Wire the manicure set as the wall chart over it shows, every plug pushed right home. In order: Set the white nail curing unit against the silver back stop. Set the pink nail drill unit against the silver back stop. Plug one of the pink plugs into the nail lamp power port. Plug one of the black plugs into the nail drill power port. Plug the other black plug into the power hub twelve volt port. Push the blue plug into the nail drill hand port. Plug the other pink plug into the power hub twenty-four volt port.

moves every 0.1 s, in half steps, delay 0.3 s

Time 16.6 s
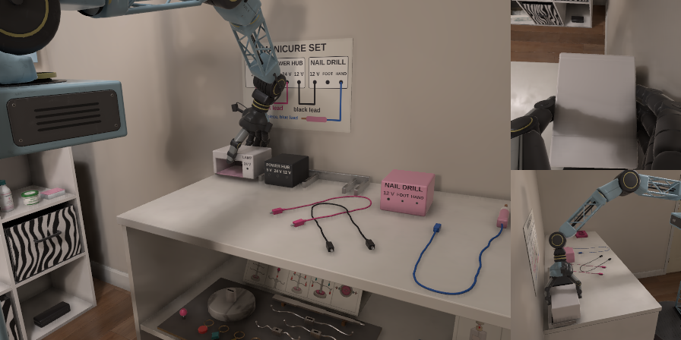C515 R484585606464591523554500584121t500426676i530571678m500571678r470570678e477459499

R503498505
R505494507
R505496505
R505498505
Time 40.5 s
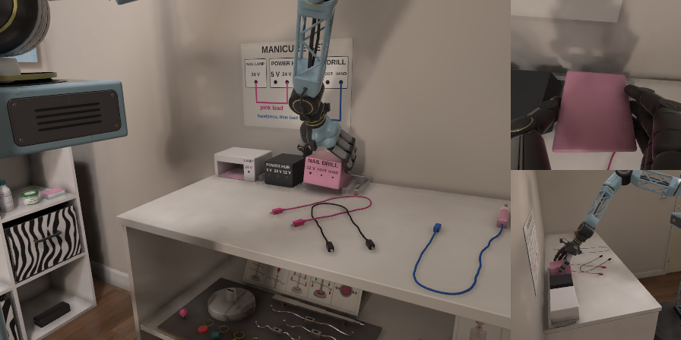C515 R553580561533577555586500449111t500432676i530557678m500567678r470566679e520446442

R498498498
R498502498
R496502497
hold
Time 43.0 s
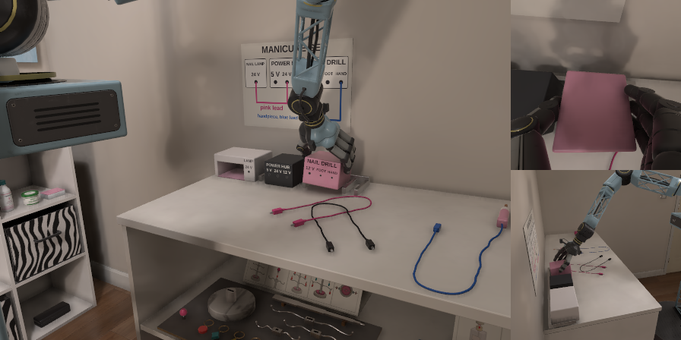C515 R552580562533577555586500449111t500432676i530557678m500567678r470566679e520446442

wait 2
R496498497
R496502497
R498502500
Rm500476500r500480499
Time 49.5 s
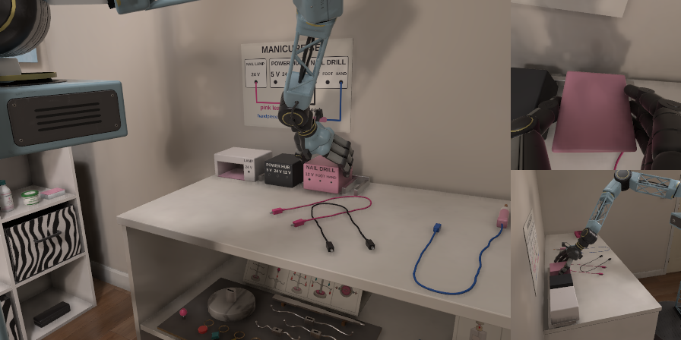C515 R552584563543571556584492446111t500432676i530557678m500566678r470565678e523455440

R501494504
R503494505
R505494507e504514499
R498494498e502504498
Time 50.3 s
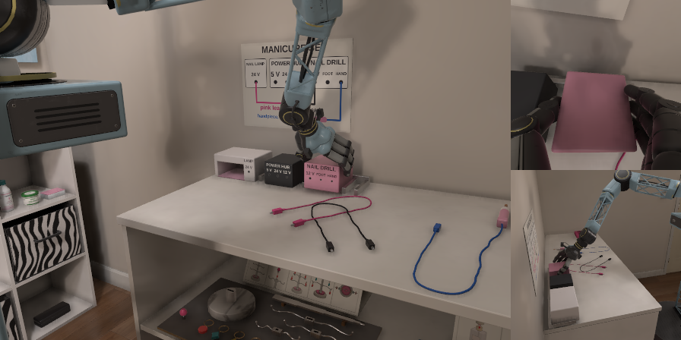C515 R552584564543572555584492446111t500432676i530557678m500566678r470565678e522455442

hold
R500498498
R500502498
R500502498
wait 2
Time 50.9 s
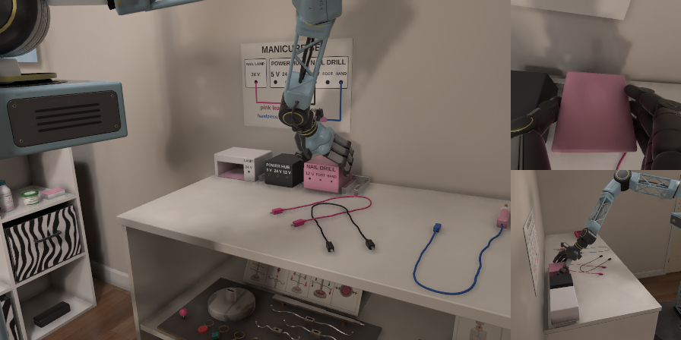C515 R553585564543572555584492446111t500432676i530557678m500566678r470565678e523456441

R498494498
hold
hold
hold
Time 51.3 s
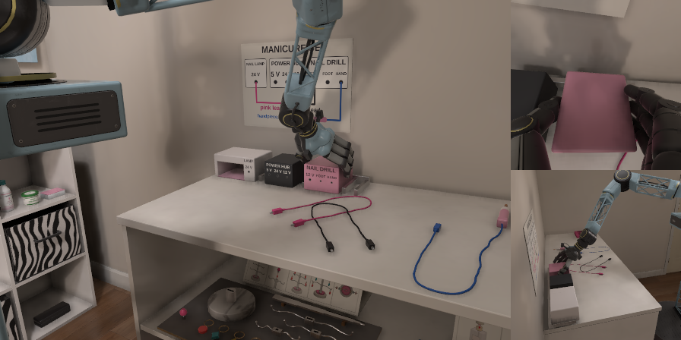C515 R552585564543571556584492446111t500432676i530557678m500566678r470565678e523456441

R500500500t500518501i500497500m500486501r500488501
Rt500503500i500499500m500498500r500498500
R500498500t500499500i500501500m500501500r500501500
hold
Rt500499500i500502500m500501500r500501500
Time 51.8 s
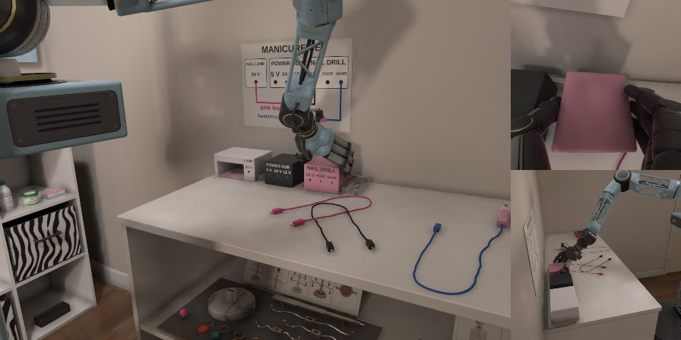C515 R553585564543571556584492446113t500431676i530557678m500567678r470566678e523457441

Ri500502500r500501500
Rt500497500i500505500m500504500r500504500
Rt500494500i500511500m500508500r500507500
Rt500491500i500516500m500510500r500509500
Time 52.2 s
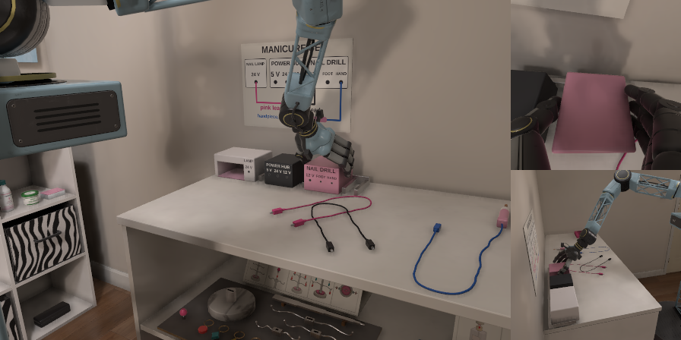C515 R553585564543571556584492446116t500429676i530558678m500569678r470568678e523456441

Rt500494500m500507500r500506500
Rt500497500m500502500r500502500
Rm500499500
Rm500497500
Rm500498500
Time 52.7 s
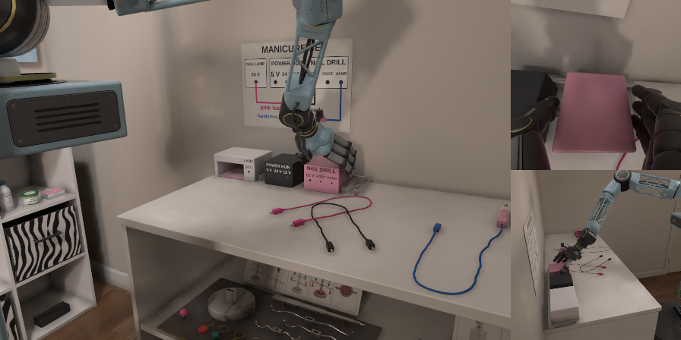C515 R553585564543571556584492446133t500422676i530573679m500578678r470576678e523456441

R498494498
R497482495
R495464493
R492446488t500501500
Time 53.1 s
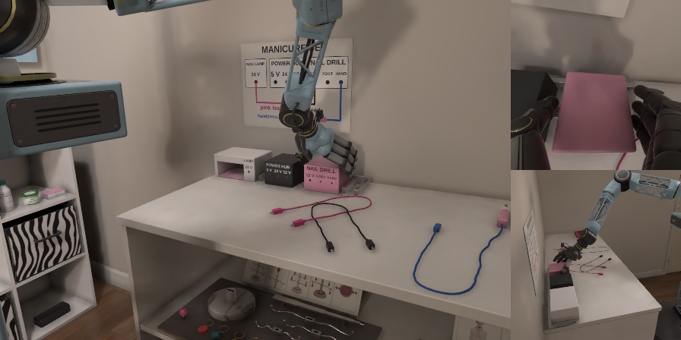C515 R552584564543571556584492446131t500422676i530575679m500576678r470576678e523456441

R492434486
R492434486
R494444489
R494462491
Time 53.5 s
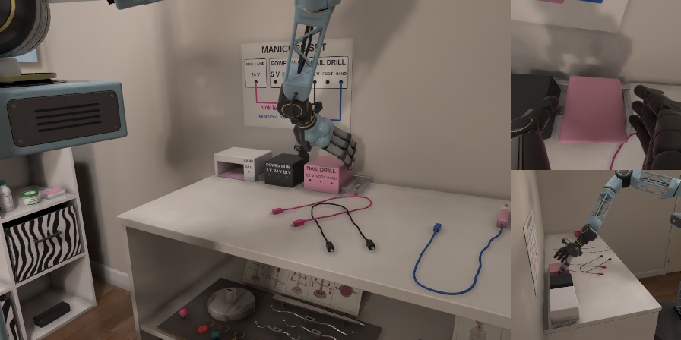C515 R551573561543571556584492446130t500422676i530575679m500576678r470576678e521446439

R497476493
hold
R500496500
hold
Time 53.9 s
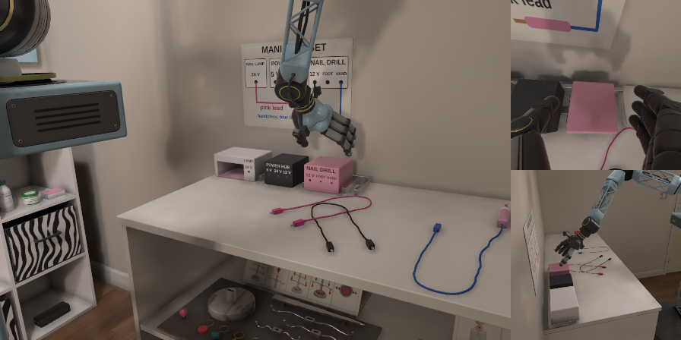C515 R550566559543571556584492446130t500423676i530575679m500576678r470576678e519438437

hold
hold
hold
R502502500
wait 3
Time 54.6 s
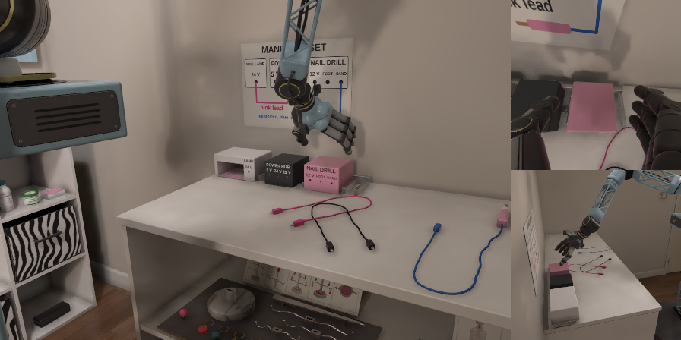C515 R550566560543571556584492446130t500423676i530575679m500576678r470576678e518437437

Rt500499500i500503499r500501500
Rt500496501i500512498m500503501r500512498
Rt500491501i500531491m500509501r500524494
Rt500489501i500536487m500512500r500539485
Rt500489500i500532485m500511500r500537482
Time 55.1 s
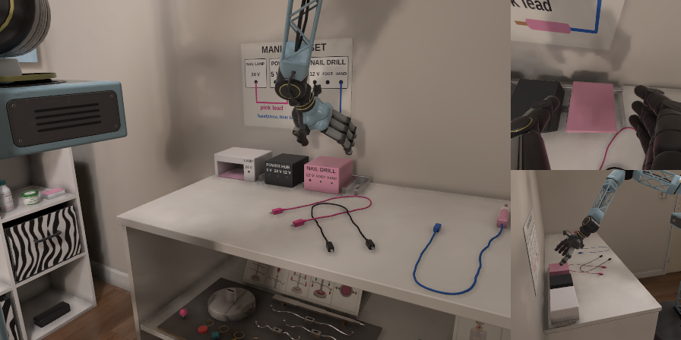C515 R550566560543571556584492446134t500420676i530582677m500578678r470582677e519437437

Rt500493499i500520488m500506499r500525485
Rr500512491
Ri500508494
Rr500504497
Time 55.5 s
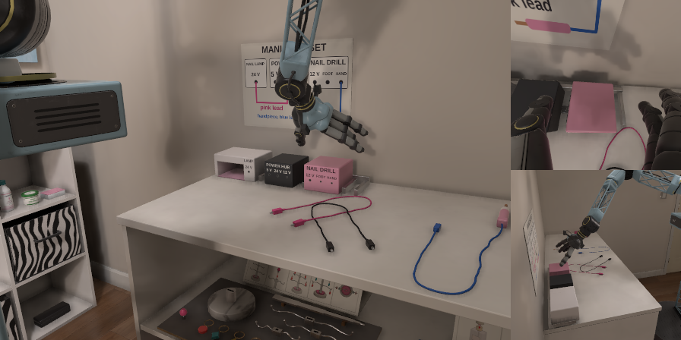C515 R550566560543571556584492446152t500408676i530619662m500590678r470623659e519437437

R497500495500498500500t500502500m500497500r500502498
R486504479500490500500t500506500m500493500e514506468
R476506465500476500500t500509500m500491500
R474506456498458500500t500511500m500490500
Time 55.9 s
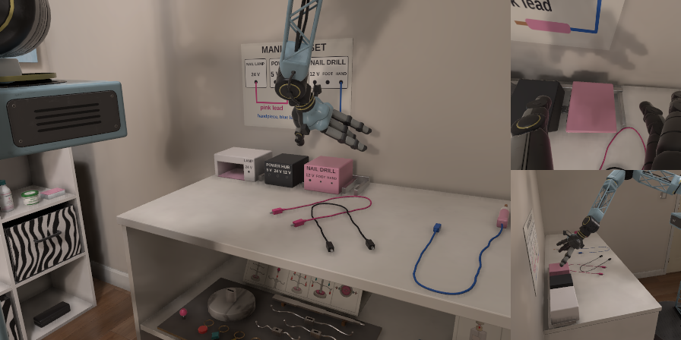C515 R550566559542571556584492447152t500409676i530625657m500588678r470624657e519437436

R475506459498444500500t500510500m500490500
R477506459498436500500t500509500m500489500
R480508457496432501500t500507499m500489500
R479508459496430501500t500506499m500489500
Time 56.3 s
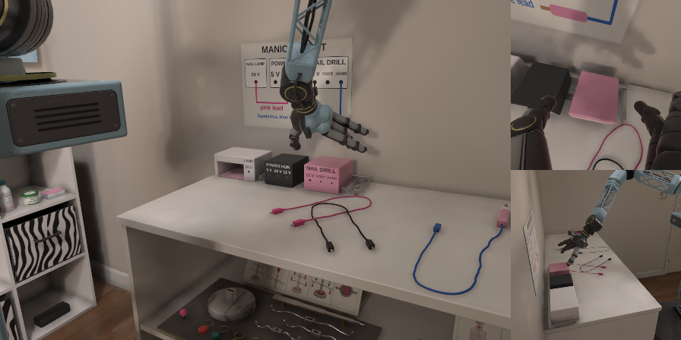C515 R544567551524572565596491475131t500421677i530625657m500576678r470624657e522437425

R477508463496428501500t500506499m500489500
R479510461496428501500t500507500m500488500
R479510461496430501500t500508500m500488500
R478512465496430501500t500509500m500488500
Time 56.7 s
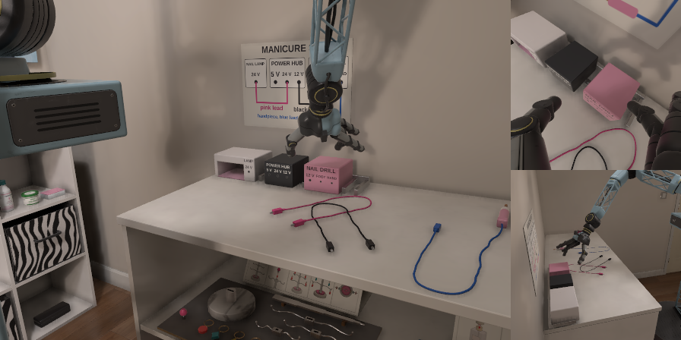C515 R539569544495574567598490518113t500428676i530625657m500564678r470624657e524437417

R478512465496430499500t500509500m500488498
R478514467498430500500t500509500m500488493
R476516469498430498500t500509500m500489488
R476516469498430498500t500510500m500489484
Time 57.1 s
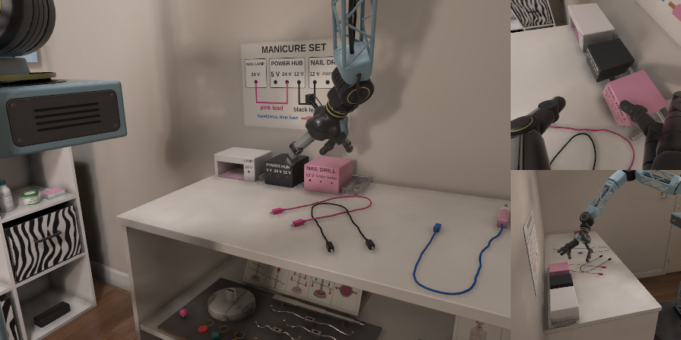C515 R533572535462576553573490567087t500437676i530625657m500547677r470624657e525441418

R475518471499430496500t500510500m500490489
R475520473499430496500t500509497m500490493
R474522475499430496500t500510492m500490498
R474524475499430496500t500511487m500494499
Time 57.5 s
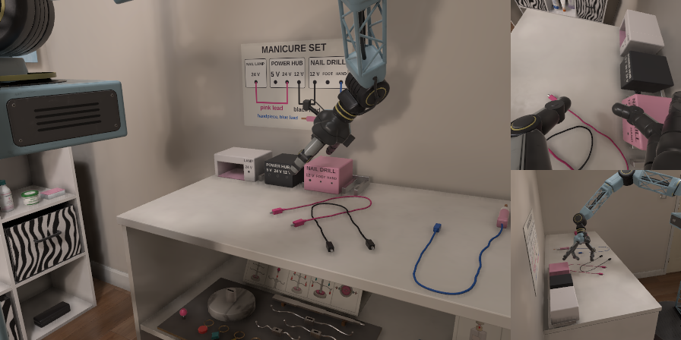C515 R528575529445577533538488592064t500446676i530625657m500534662r470624657e526449425

R474528477497430495500t500511484m500495500
R474530479497430495500t500510488m500496500
R476536479499436496500t500509493m500497500
R474542477498448498500t500507498
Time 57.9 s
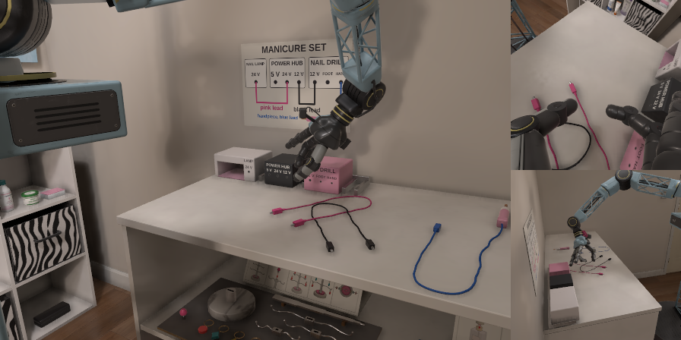C515 R523580522439580500484488598039t500462662i530625657m500525660r470624657e524456437

R476544477498462498500t500506500
R479536484498480498500t500506501
R486524489t500502501m500499500
R493510493t500504499i500498502m500493497r500497503
